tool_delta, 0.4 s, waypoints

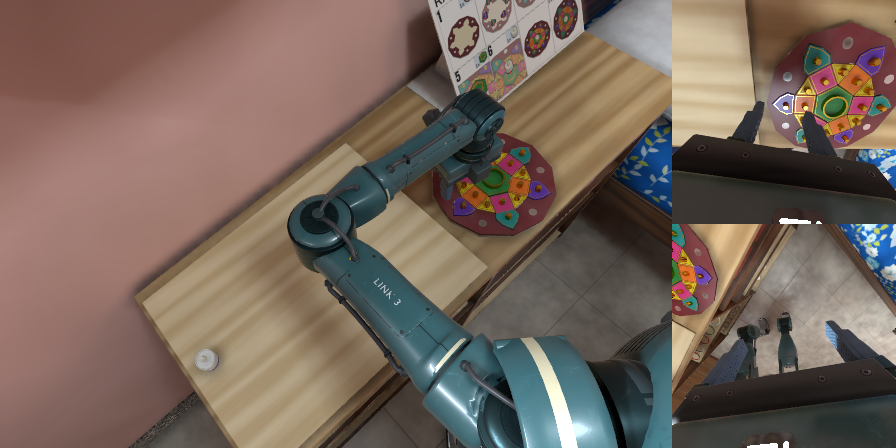R 527 615 356, 0 100 0, 100 0 5, 110. L 156 757 442, 1 100 1, 87 -1 49, 54. Base. Camera 1668, -10 89 44, 99 11 0

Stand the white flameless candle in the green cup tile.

R500500500 L493351499501499503500 B500500500
